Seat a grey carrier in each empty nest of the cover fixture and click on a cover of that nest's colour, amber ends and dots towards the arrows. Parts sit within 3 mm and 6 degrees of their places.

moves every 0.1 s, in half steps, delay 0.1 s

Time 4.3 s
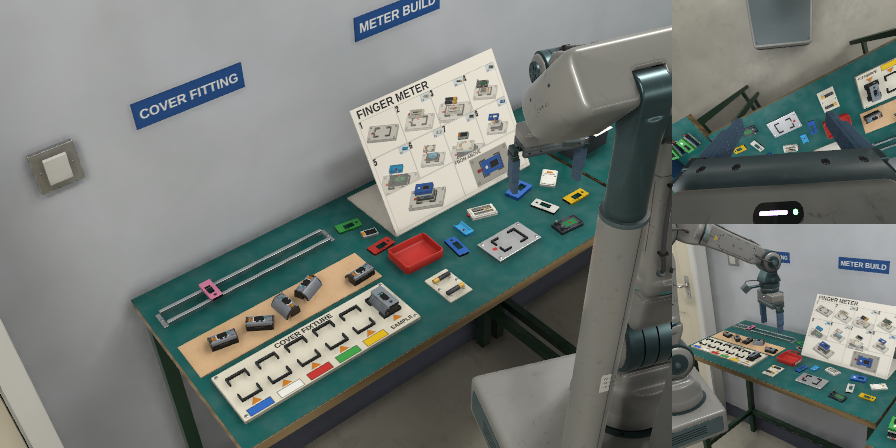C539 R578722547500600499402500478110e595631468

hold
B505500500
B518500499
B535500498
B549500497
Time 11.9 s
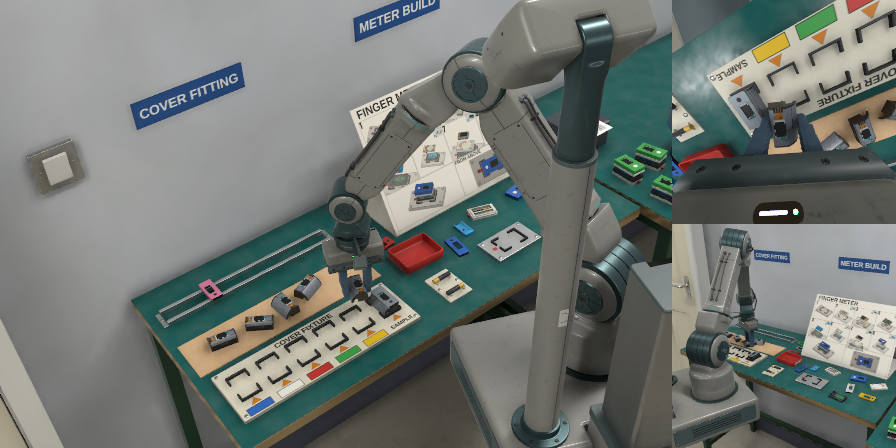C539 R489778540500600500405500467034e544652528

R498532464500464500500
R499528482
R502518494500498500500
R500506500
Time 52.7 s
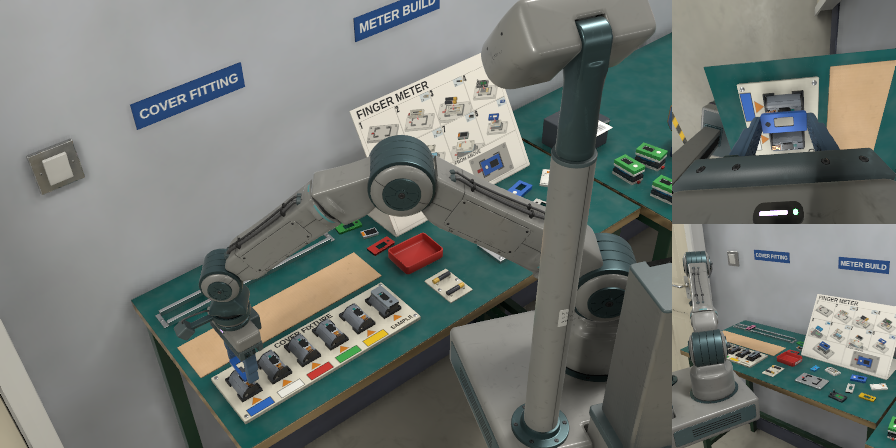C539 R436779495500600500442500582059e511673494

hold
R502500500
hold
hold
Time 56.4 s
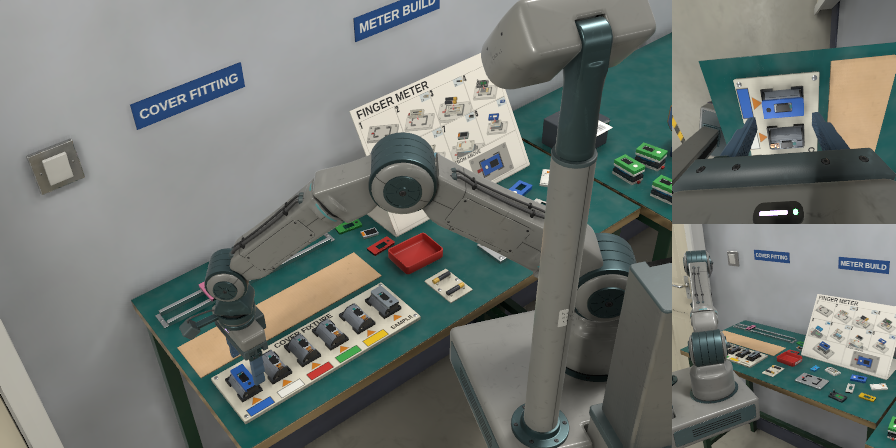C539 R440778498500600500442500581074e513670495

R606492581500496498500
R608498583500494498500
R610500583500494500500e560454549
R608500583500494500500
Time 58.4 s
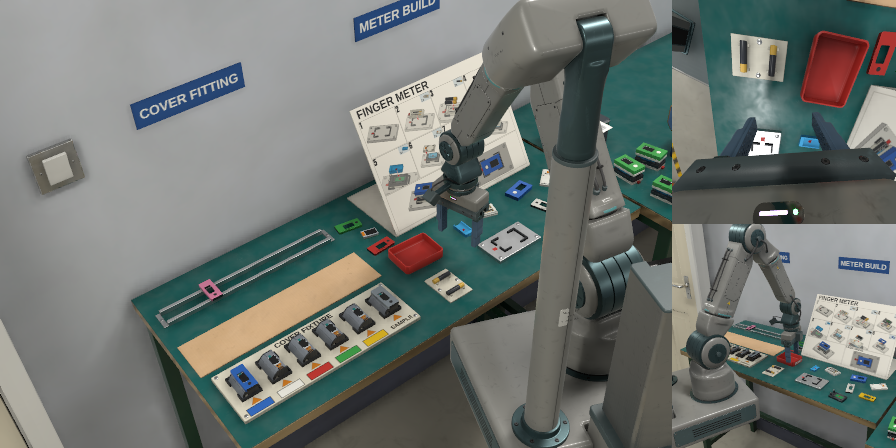C539 R546775578500600500425500567074e571644535

R610500583500494500500
R610500583500494498500
R608500581500494498500
R608500581502494500500
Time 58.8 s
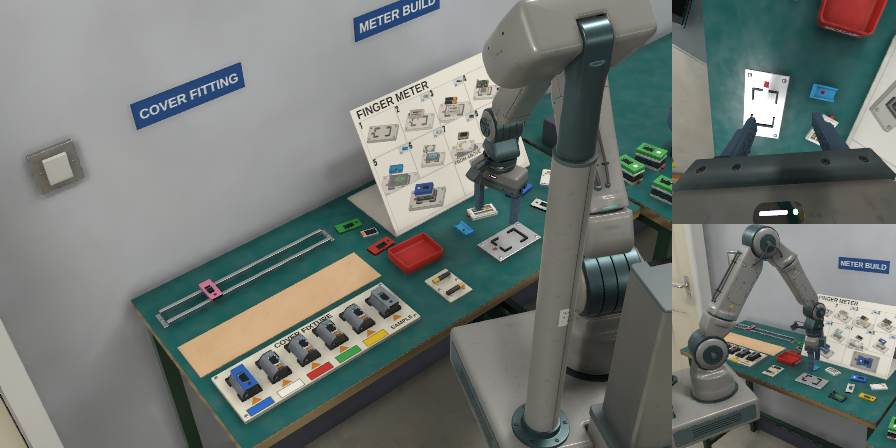C539 R568775595500600499423500564074e582647543

R610504581502494500500
R606510577
R585528562500498498500
R560542545
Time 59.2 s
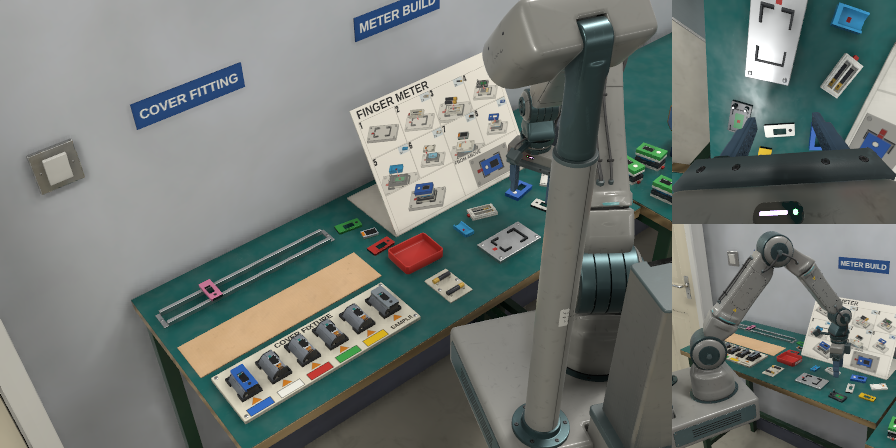C539 R589776611500600500420500561074e593653551

R531544525
R511534511
R500518502
hold
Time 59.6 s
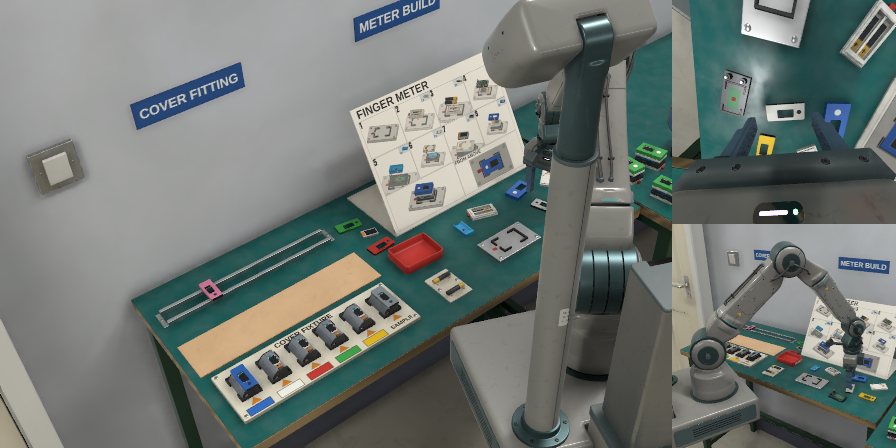C539 R597784617500600500420500560074e597659558

hold
hold
R498516502500502500500
R498530502500504500500
R498536502
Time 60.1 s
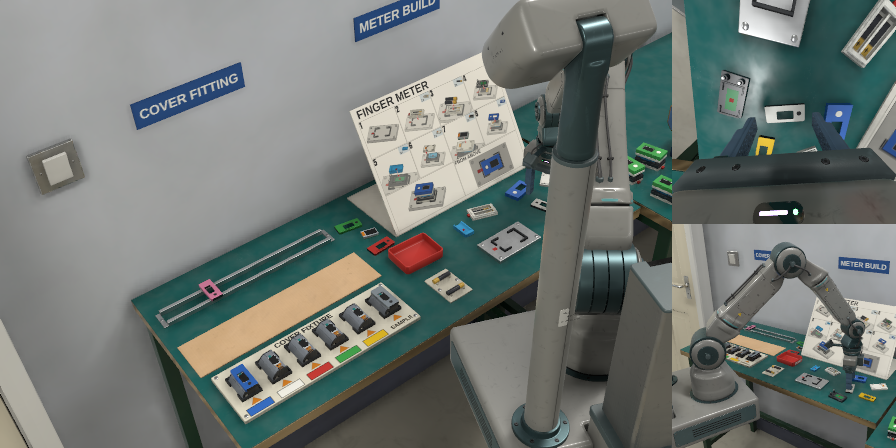C539 R597785617500600500421500561074e597660559

R498528502e507516514
R500516500
R500506500
hold
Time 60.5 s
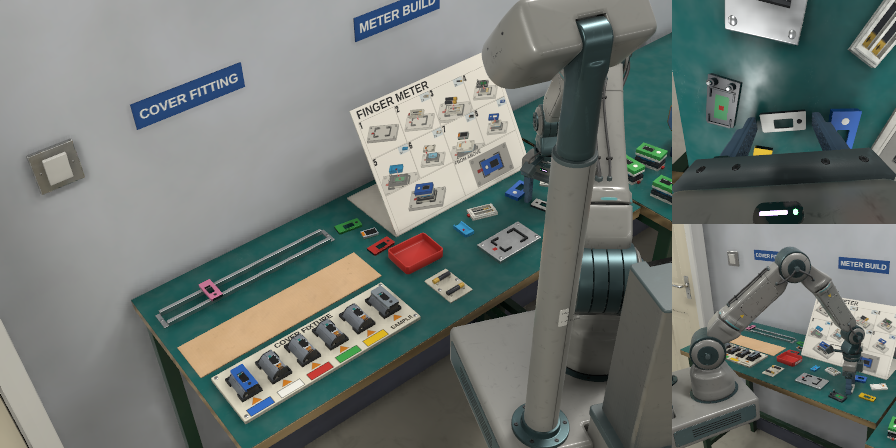C539 R597791617500600500421500562074e598664562

R500500498500500500460
R500500500500500500460
R500500500500500500460
R500500500500500500490
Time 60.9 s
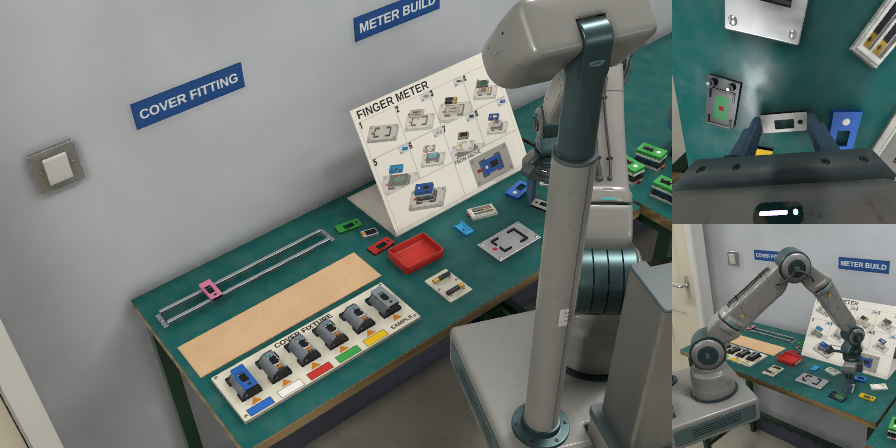C539 R597792617500600500421500562059e598664562

R500500500500500500490
R500500500500500500490
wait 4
R502486500
R500470498
R490444492
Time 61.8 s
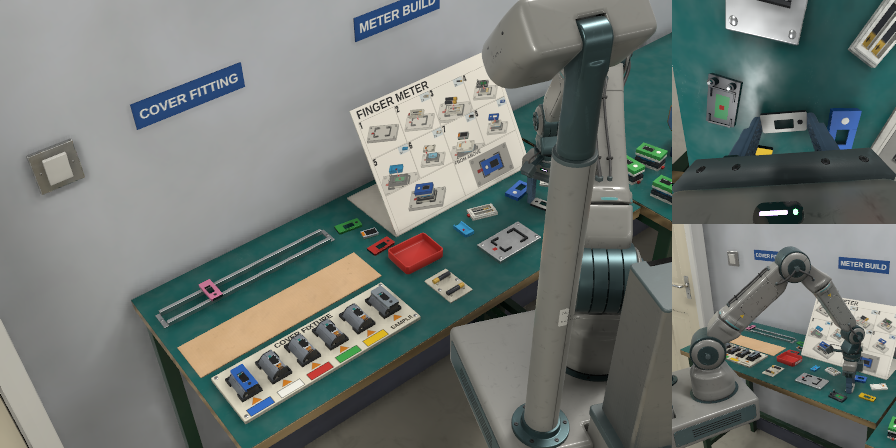C539 R597790617500600500421500562059e598664562

R475428481500496500500
R448430462500488500500
R423448442500476500500
R402474427500460500500
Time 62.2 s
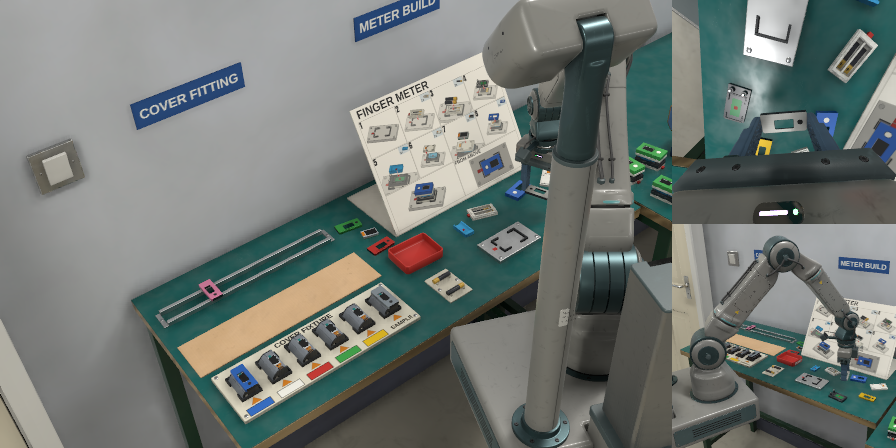C539 R590777612500600500418500558059e595655554

R394492421498446500500
R392500417498438500500
R392500419498434500500
R390500417500432500500
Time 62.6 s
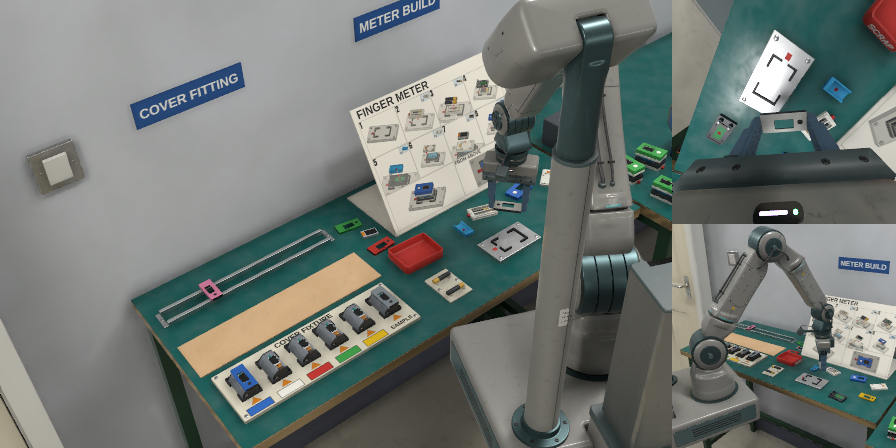C539 R569775596500600500403500524059e587648545

R390502417500432500500
R390502417500432500500
R392500417498430500500
R392500417498430500500e467498486
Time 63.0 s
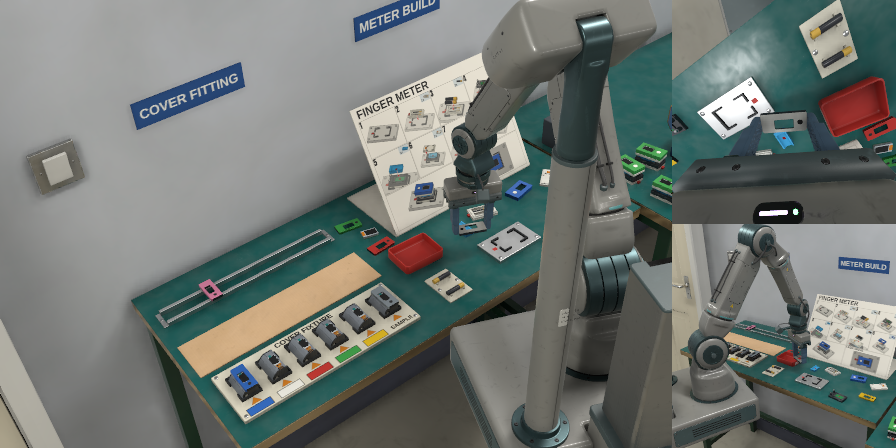C539 R548775580500600500403501476059e579645540

R392500417498432500500e463502490
R392500417500432500500e458504492
R390500417500432500500
R390500417500432500500
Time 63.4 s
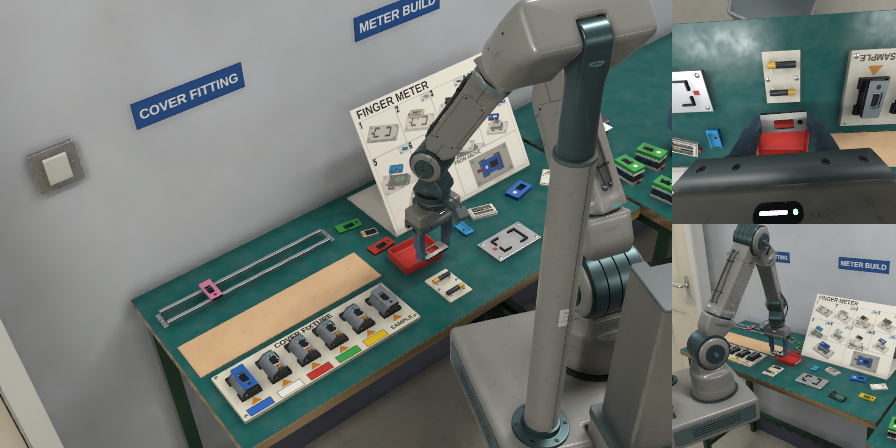C539 R526775563501600500425501434059e571645537

R392500419498432502500
R392500417498432502500
R392500419500432500500
R390500417500432500500
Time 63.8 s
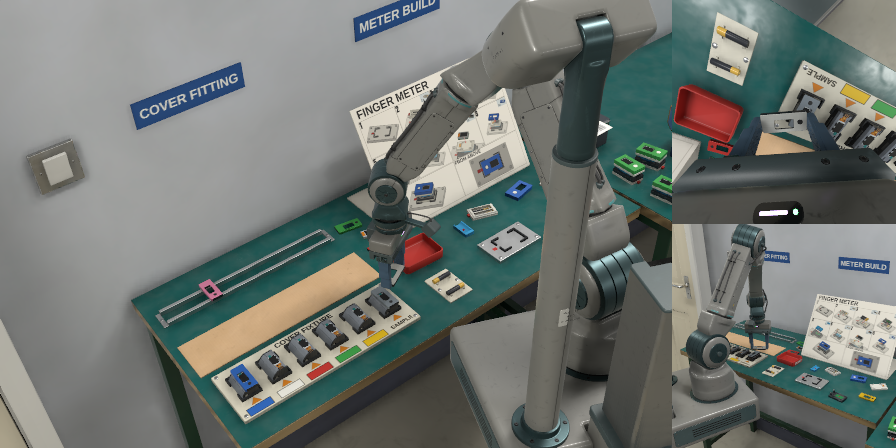C539 R505775547500600500463500407059e561648536

R392500417500432500500
R394500417500432500500
R394500417500432500500
R392500417500432500500
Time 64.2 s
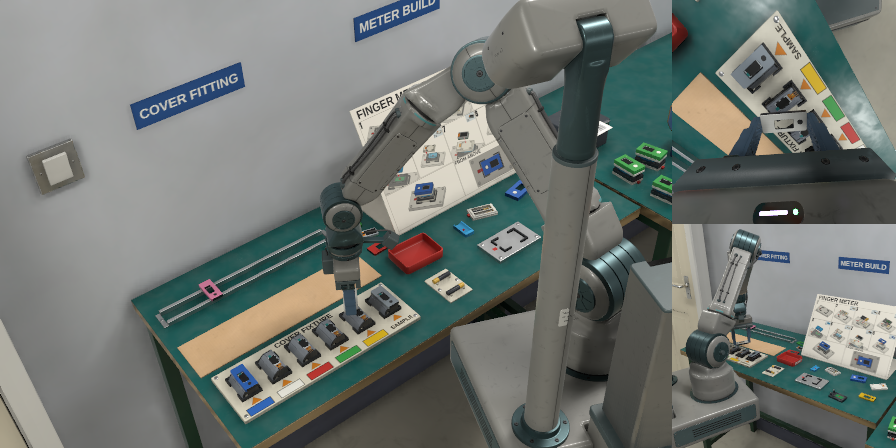C539 R483775531501600500510500401059e547654536

R392500417500434502500
R392502417500444502500e425558488
R396504421500458500500e425560482
R413516432500474500500
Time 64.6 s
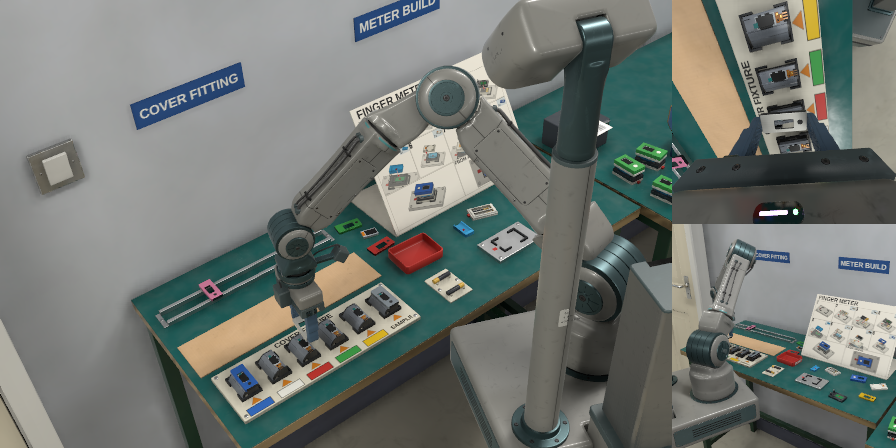C539 R462776514500600500550500414059e532664534

R431526447500486502500
R460532468
R481528487
hold
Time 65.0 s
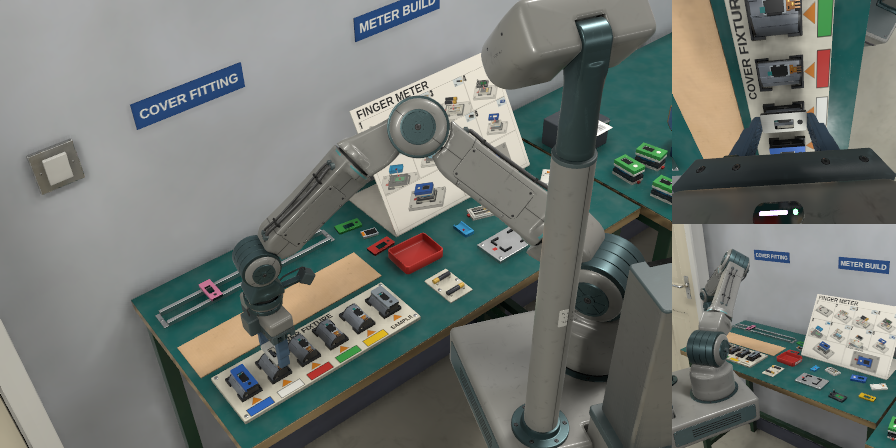C539 R449781505500600500558500419059e520674530

R502506502
R502500500
hold
hold
R500506498
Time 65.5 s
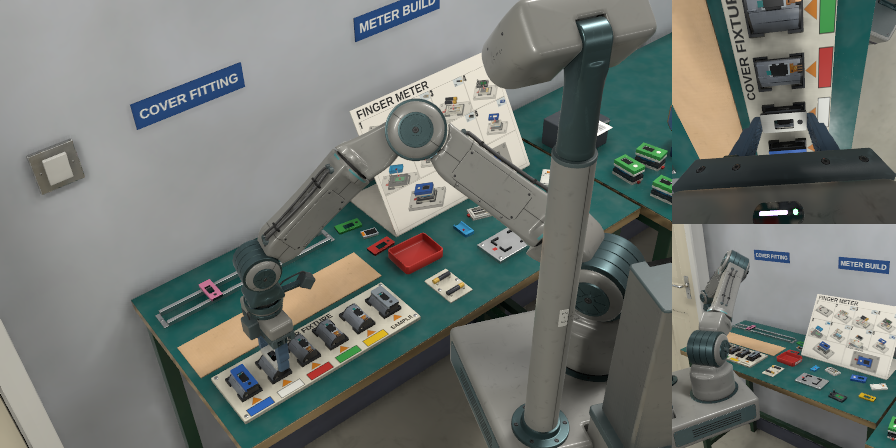C539 R450782505500600500558500419059e519676529

R498512498
R498520498
R500522498
R502522500
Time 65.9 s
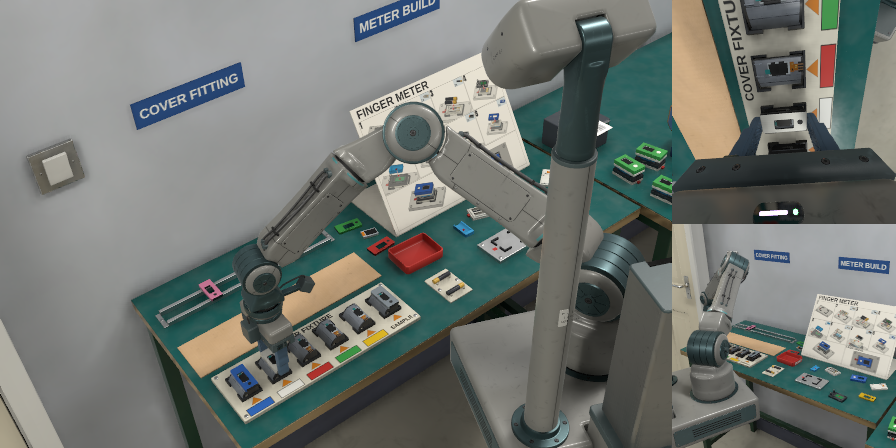C539 R449784505500600500558500418059e518677529

R502528500
R502528500
hold
R502518500
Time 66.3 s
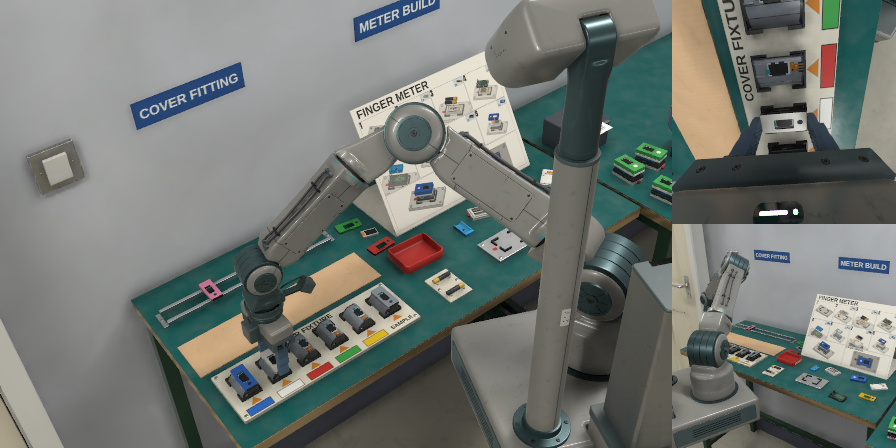C539 R449785505499600500558500418059e518677529

R502510500
R502502500
R502494500
R502492498
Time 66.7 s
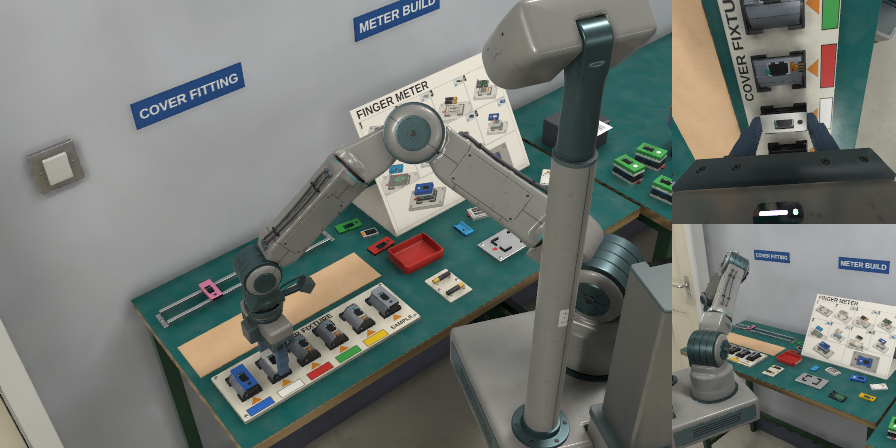C539 R449785505500600500558500418059e518677529

hold
hold
hold
R500504500
R500510500
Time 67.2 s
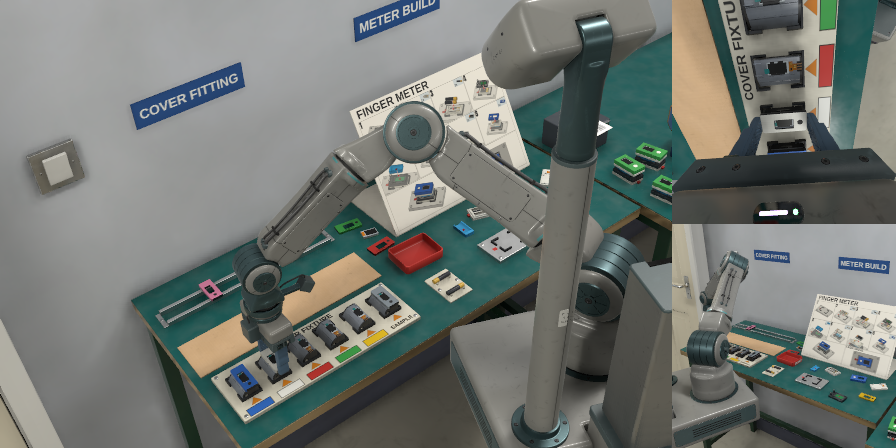C539 R449784504500600500558500419059e518676529

hold
R500504502500500500515
hold
hold
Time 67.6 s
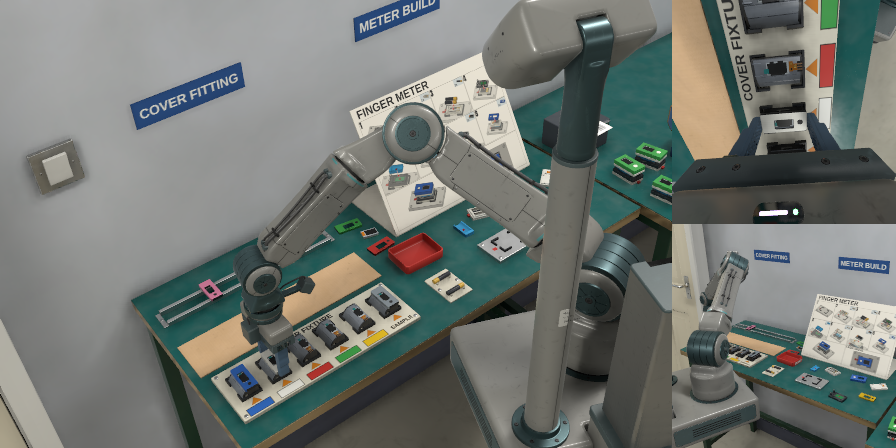C539 R449785504500600500558500418073e518677529

hold
R502498500
R502486500
R504470504
R517456527
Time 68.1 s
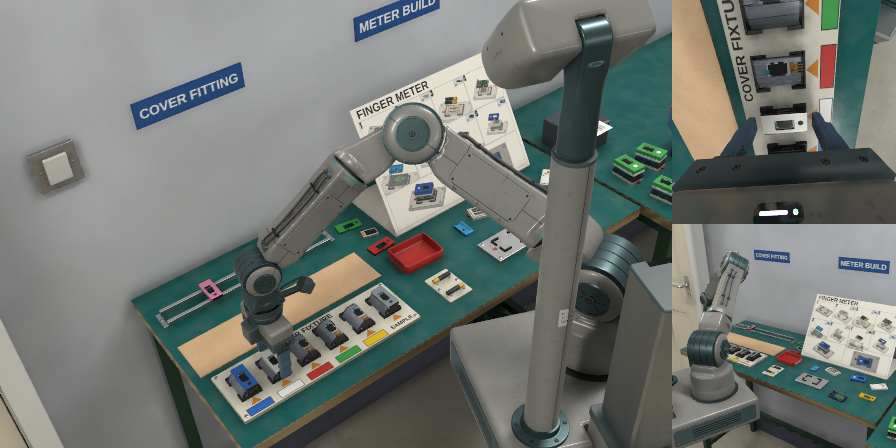C539 R449784504500600500558500418074e518677529

R535452556
R554464589500498500500
R567482611500498500463e569472561
R574496621500498498500
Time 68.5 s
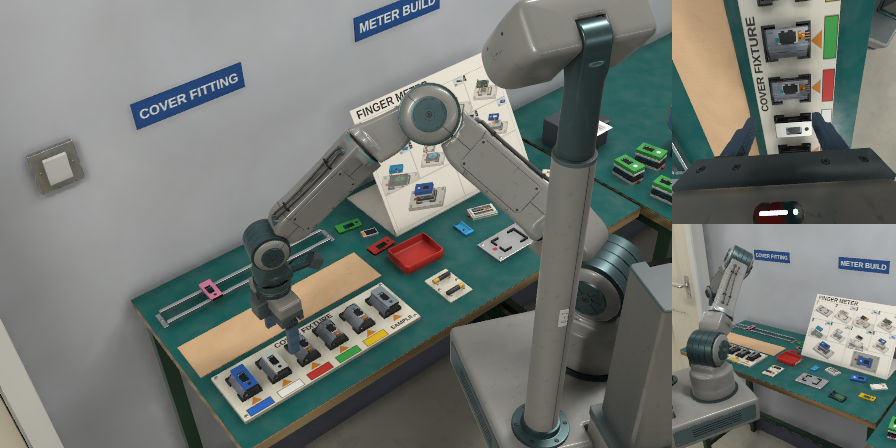C539 R455776514500600500558500419074e527669534

R576500624500498498500
R576500622500496500500
R576500622500496500500
R576500622
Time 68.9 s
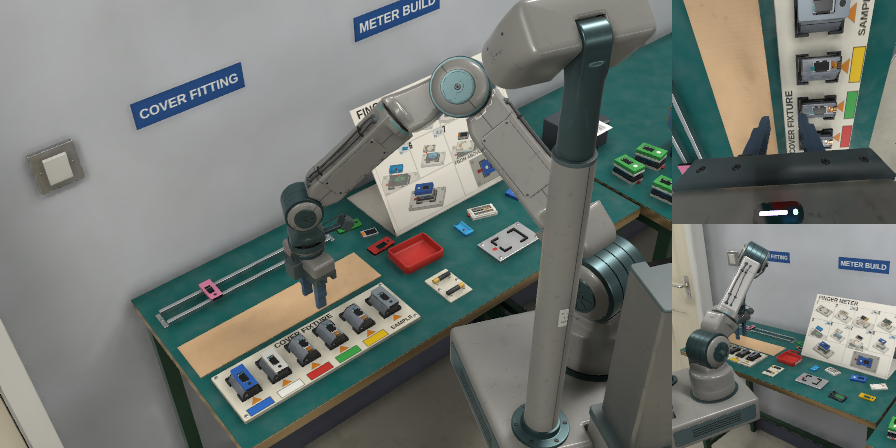C539 R470775538500600500560500420037e541666546

R576500622500498498500
R576500622
R576500622500496500500e570510547
R576504622e568516545
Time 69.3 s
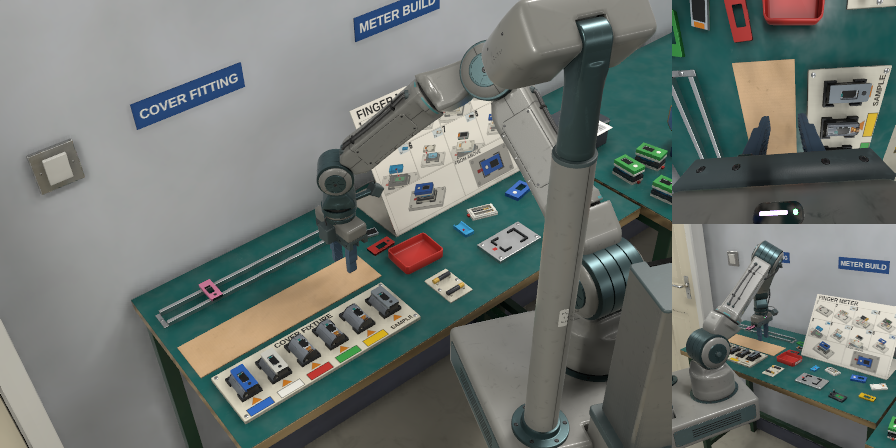C539 R485775563500600500561500421037e555665555

R574510619e562520541
R561528597e542528536
R544544572502498500500
R524546539
